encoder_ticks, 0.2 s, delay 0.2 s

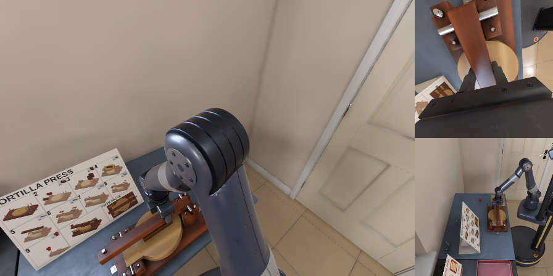R joints -34 31 103 0 46 -79, 377 211 931, 0 0 -100, -92 -39 1, 39. Torso joints 527. Base. Camera 25 133 1566, 76 -20 -61, -25 -97 0
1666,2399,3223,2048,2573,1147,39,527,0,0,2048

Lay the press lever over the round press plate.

1670,2410,3233,2058,2544,1134,27,527,0,0,2048
